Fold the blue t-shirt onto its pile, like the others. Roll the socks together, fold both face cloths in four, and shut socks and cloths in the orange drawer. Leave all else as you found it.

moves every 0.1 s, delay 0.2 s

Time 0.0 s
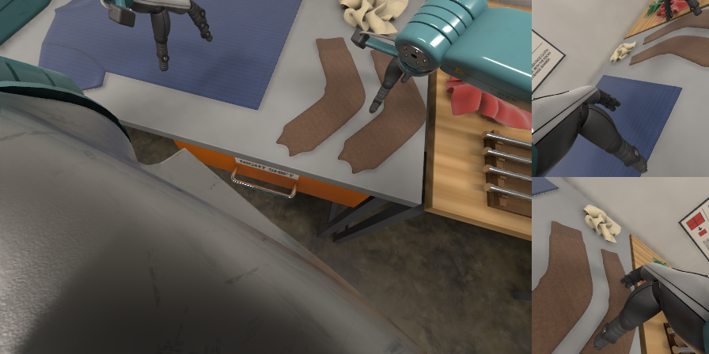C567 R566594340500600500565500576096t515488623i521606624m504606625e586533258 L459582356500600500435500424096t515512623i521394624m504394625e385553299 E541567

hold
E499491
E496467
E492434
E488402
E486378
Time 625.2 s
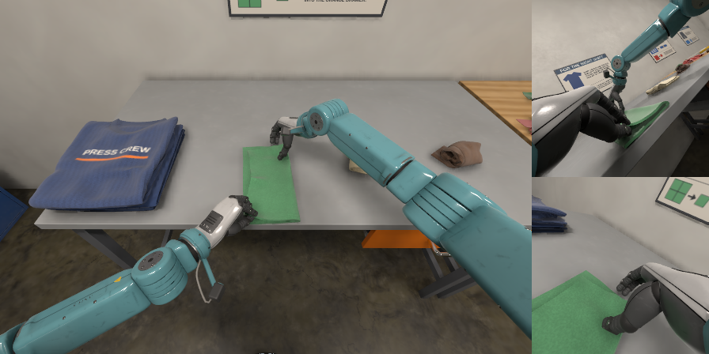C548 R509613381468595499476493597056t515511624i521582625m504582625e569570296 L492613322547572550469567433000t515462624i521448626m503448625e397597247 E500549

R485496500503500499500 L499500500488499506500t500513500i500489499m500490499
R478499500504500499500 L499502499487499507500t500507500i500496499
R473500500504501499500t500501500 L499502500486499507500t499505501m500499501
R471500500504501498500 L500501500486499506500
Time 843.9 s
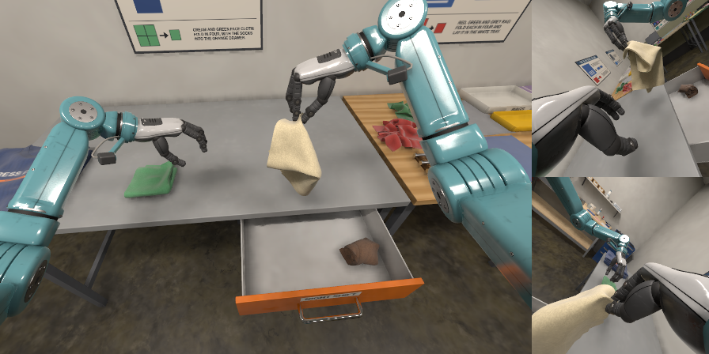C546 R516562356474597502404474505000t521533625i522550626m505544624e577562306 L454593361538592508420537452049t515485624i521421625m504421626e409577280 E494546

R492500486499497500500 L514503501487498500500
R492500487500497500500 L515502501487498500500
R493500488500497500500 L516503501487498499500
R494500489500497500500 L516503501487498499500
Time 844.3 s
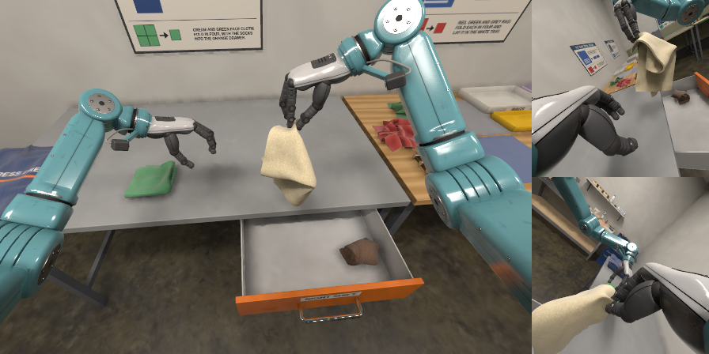C546 R513562350474597500403474501000t521533625i522550626m505544624e577565305 L460594360538592491422527443049t515485624i521421625m504421626e414573285 E494546

R494500490 L516503501488498499500
R494500490500498500500 L517504500489497499500
R495500490499498500500 L518504500489496499500
R495500491499498500500 L519504501490495498500
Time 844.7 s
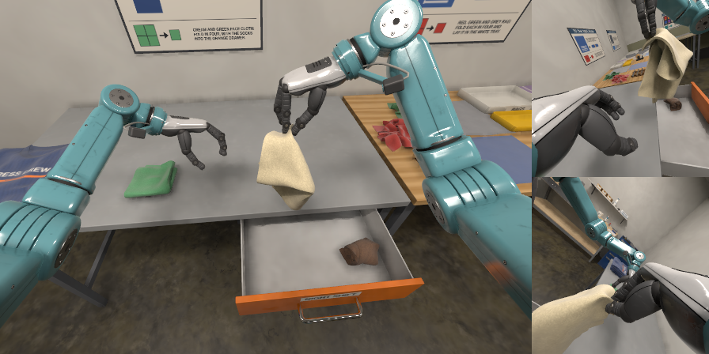C546 R511562346474597500403474498000t521533625i522550626m505544624e576566305 L466595360540589478424518438049t515485624i521421625m504421626e419570288 E494546

R495500492500498500500 L520504501490496498500
R495500492 L520505500489496499500
R496500492500498500500 L521504500489496499500
R497500493 L521504501490496498500
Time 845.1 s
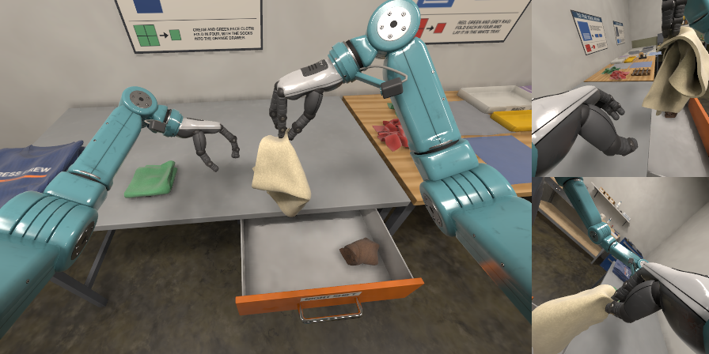C546 R509562342474597499403474496000t521533625i522550626m505544624e576568304 L476597360544583465429508430049t515485624i521421625m504421626e426568292 E494546

R498499496 L518504501492497499500
R498499498500499500500 L512503500495498499500
L506501500498498500500
R500500499 L502500500499499500500
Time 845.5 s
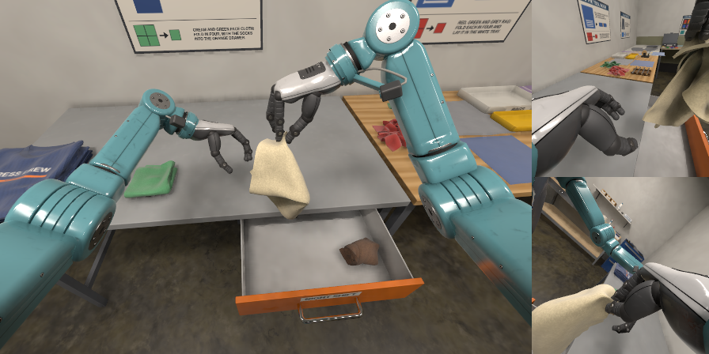C546 R507562340474597498404474494000t522533625i522550626m505544624e575568304 L483598360547577457432500427049t515485624i521421625m504421626e432565294 E494546

hold
hold
hold
hold
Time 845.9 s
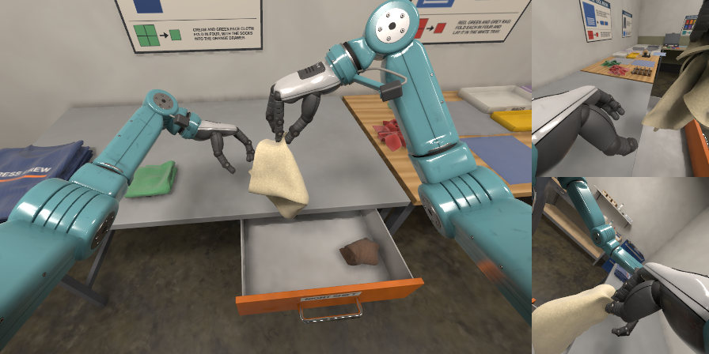C546 R507562340474597498404474494000t522533625i522550626m505544624e576568304 L484598360547577457433500426049t515485624i521421625m504421626e433565294 E494546

hold
hold
hold
hold
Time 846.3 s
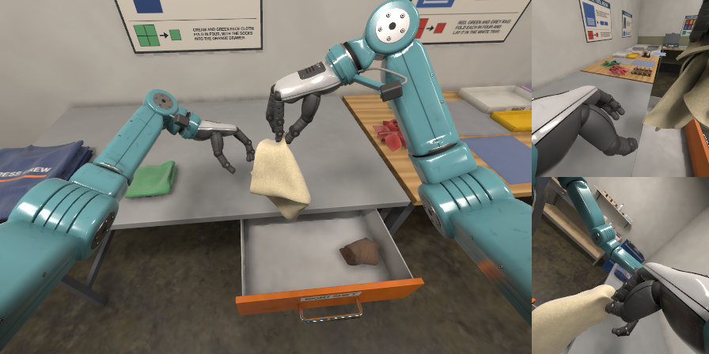C546 R507562340474597498404474494000t522533625i522550626m505544624e576568304 L484598360547577457433500426049t515485624i521421625m504421626e433565294 E494546

hold
hold
hold
hold
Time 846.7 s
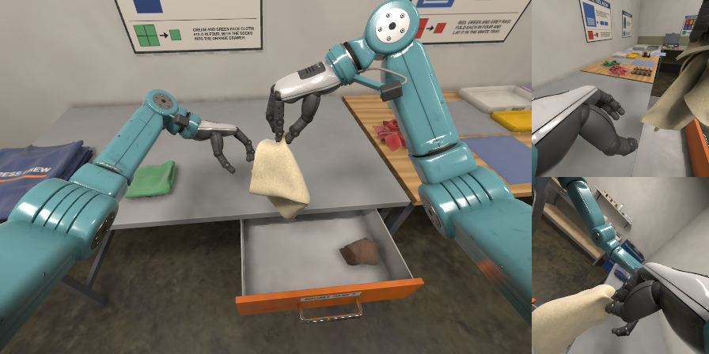C546 R508562340474597498404474494000t522533625i522550626m505544624e576568304 L484598360547577457433500426049t515485624i521421625m504421626e433565294 E494546

hold
hold
hold
hold
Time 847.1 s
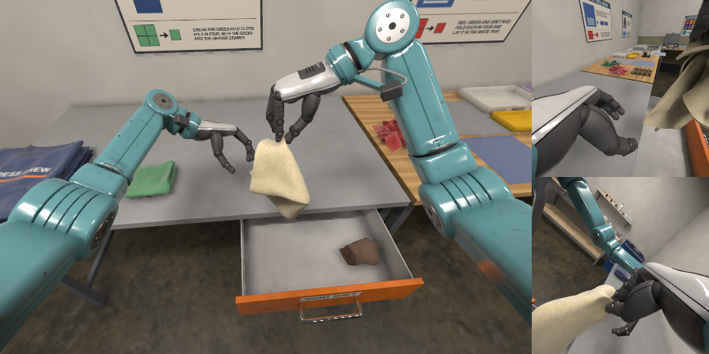C546 R508562340474597498404474494000t522533625i522550626m505544624e576568304 L484598360547577457433500426049t515485624i521421625m504421626e433565294 E494546

hold
hold
hold
hold
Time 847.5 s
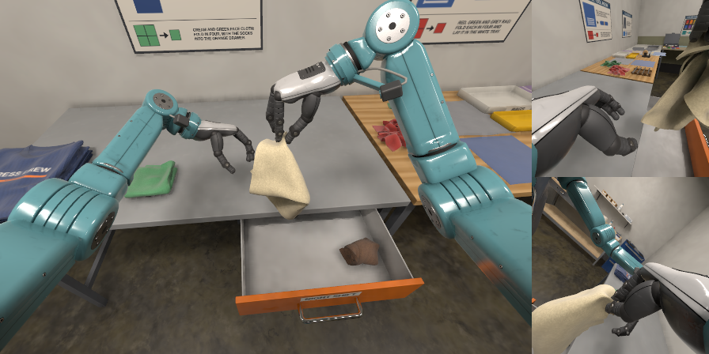C546 R507562340474597498404474494000t522533625i522550626m505544624e576568304 L484598360547577457433500426049t515485624i521421625m504421626e433565294 E494546

hold
hold
hold
hold
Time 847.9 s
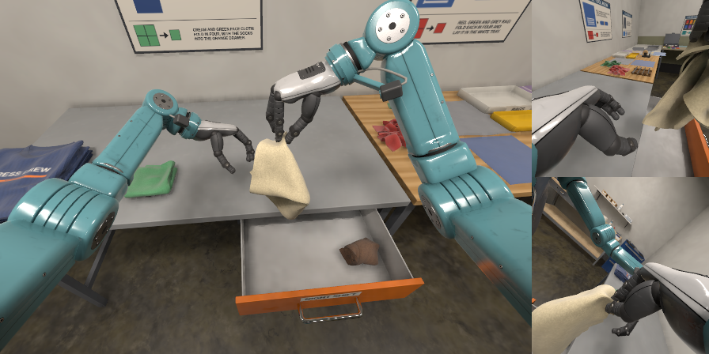C546 R507562340474597498404474494000t522533625i522550626m505544624e576568304 L484598360547577457433500426049t515485624i521421625m504421626e433565294 E494546

hold
L502500498t500497500i500503500m500503500
L505500495t500495500i500505500m500506500
L508500492t500495500i500505500
L510499489t500496500i500504500m500504500
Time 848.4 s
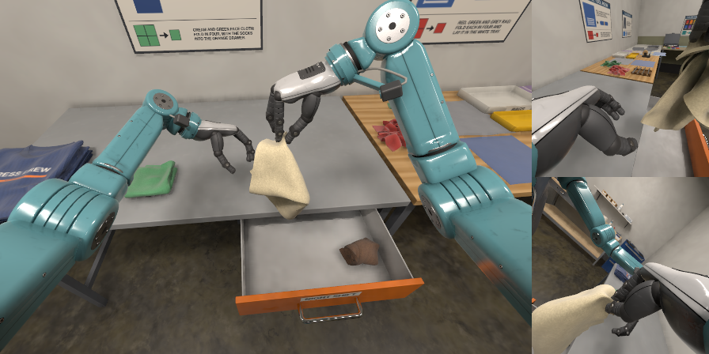C546 R507562340474597498404474494000t522533625i522550626m505544624e576568304 L484598359547577457433500426047t515484624i521422625m504422626e432567293 E494546

L511499489500501500500t500493499i500505499m500503499
L511500489t499500500i500502500m500501500
L511500489t500497500i500503500m500502500
L511499488t500501500i500499500m500499500
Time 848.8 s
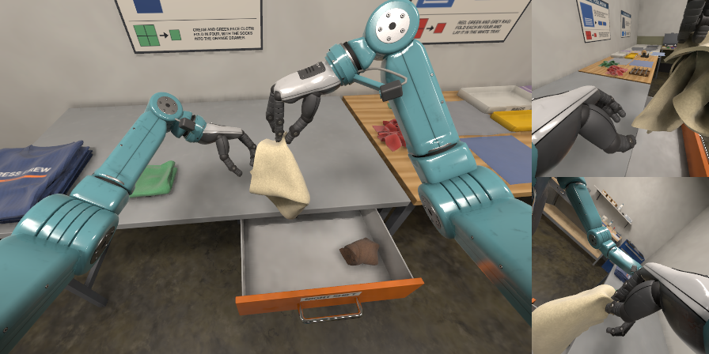C546 R508562340474597498404474494000t522533625i522550626m505544624e576568304 L488598355547577457433500426036t516479624i521428625m504428625e431571291 E494546

L511499488500501499500t500501500i500499500
L511499489m500499500
L509500492
L506500494
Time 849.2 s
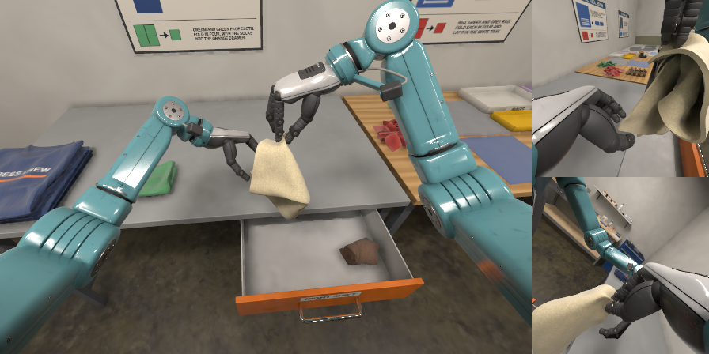C546 R508562340474597498404474494000t522533625i522550626m505544624e576568304 L493598350547577456432500427035t515478624i521428625m504427625e431577288 E494546

L503500497
hold
hold
Lt500496500i500504500m500505500
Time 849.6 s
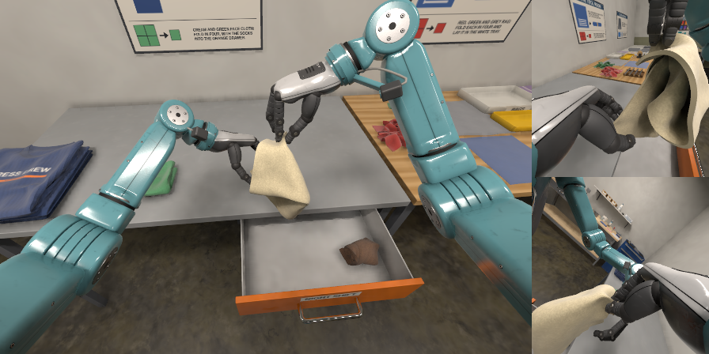C546 R507562340474597498404474494000t522533625i522550626m505544624e576568304 L496598348547577456432500427036t515479624i521428625m504427625e431578287 E494546

hold
Li500504500m500505500
Lt500497500i500504500m500505500
Li500504500m500505500
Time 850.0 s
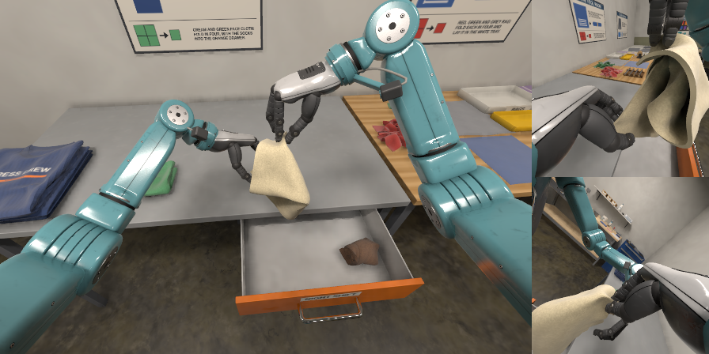C546 R507562340474597498404474494000t522533625i522550626m505544624e576568304 L496597348547577456432500427028t515475624i521432625m504432625e431578287 E494546

Lt500497500i500504500m500505500
Lt500497500i500504500m500505500
Lt500497500i500504500m500505500
Lt500497500i500504500m500505500
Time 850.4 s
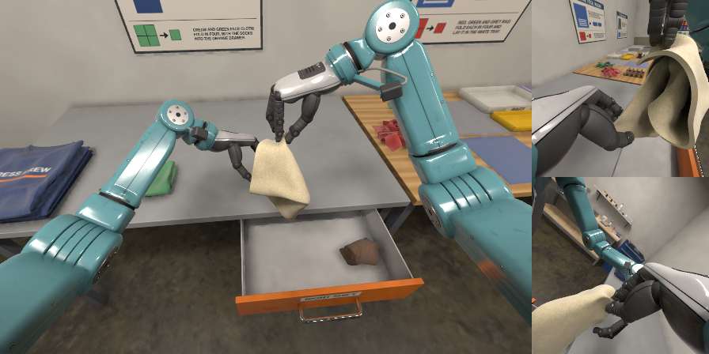C546 R507562340474597498404474494000t522533625i522550626m505544624e576568304 L496597348547577456432500427020t515472624i521437625m504438625e431578287 E494546

Lt500497500i500505500m500505500
Lt500496500i500505500m500505500
Lt500496500i500505500m500505500
Lt500496500i500505500m500506500
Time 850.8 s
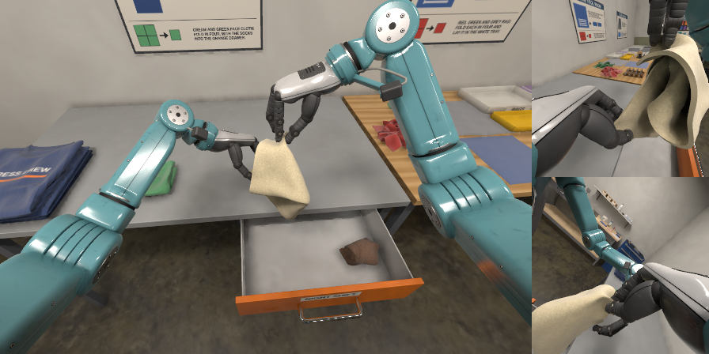C546 R507562340474597498404474494000t522533625i522550626m505544624e576568304 L496597348547577456432500427010t516469624i521442625m504445626e431578287 E494546

Lt500496501i500505500m500506500
Lt500496501i500505500m500506500
Lt500495500i500506499
Lt500492499i500506498m500503499
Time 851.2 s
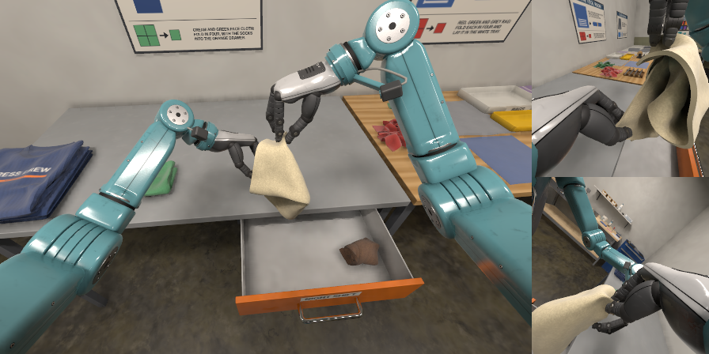C546 R507562340474597498404474494000t522533625i522550626m505544624e576568304 L496597348547577456432500427002t515465625i521447626m504451626e431578287 E494546

Lt500495499i500503499
Lt501480493i498512495m501508495
Lt503467485i497522490m501513492
Lt505458477i497528485m502516490
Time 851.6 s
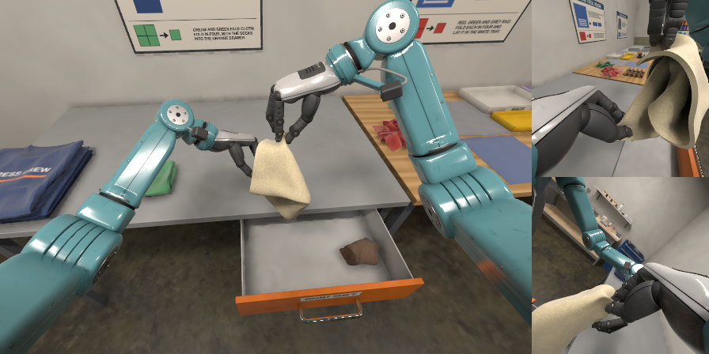C546 R507562340474597498404474494000t522533625i522550626m505544624e576568304 L496597348547577456432500427000t516465626i522448626m504451627e431578287 E494546

hold
hold
hold
hold
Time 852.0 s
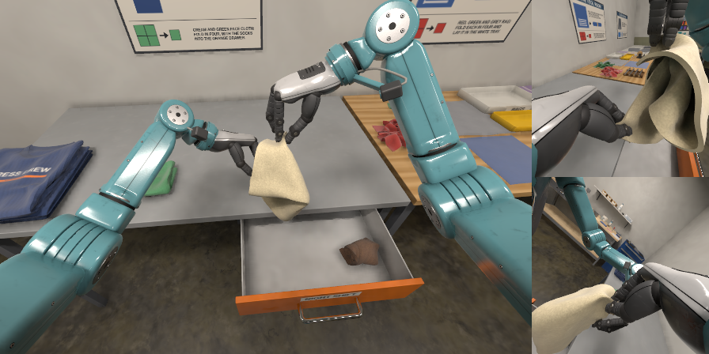C546 R507562340474597498404474494000t522533625i522550626m505544624e576568304 L496597348547577456432500427000t516463625i521450626m504455625e431578287 E494546

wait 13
R500500501500501500500 L495501501
R501500502500502500500 L490501501500499499500
R503500504500503500500 L484502502
R504500504500504500500 L481502503501499498500
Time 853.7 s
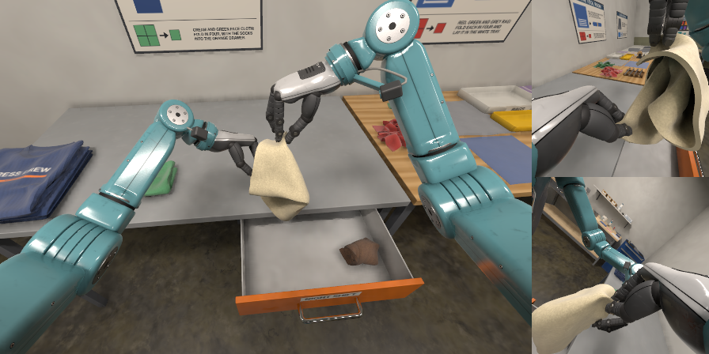C546 R507562340474597498404474494000t522533625i522550626m505544624e576568304 L495598348547577456432500427000t516463625i521450626m504455625e431578287 E494546

R505500504500505500500 L480502504501498498500
R506499504500505500500 L480502503500498498500e486500496
R507498505500504500500 L479502502500498499500
R507498505500504500500 L478503501500498499500
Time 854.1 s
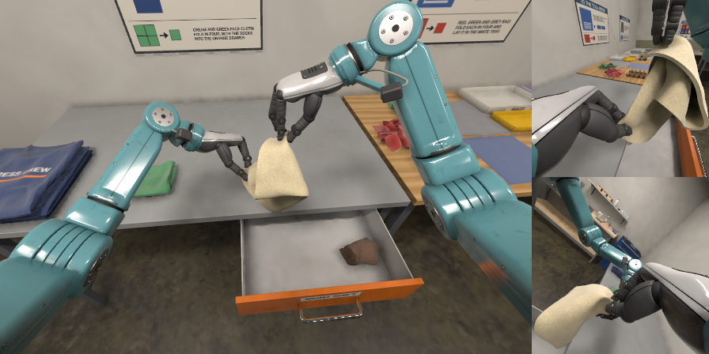C546 R509563342474597500403474501000t521533625i522550626m505543623e578569303 L487598349551575458434503425000t516463625i521450626m504455625e425579286 E494546

R508498505500505500500 L478504501501498499500i496528485m502511493
R507499504499505500500 L481500500501498498500
R507501504498506500500 L481497500501496498500
R508502505498506500500 L481496500501495499500
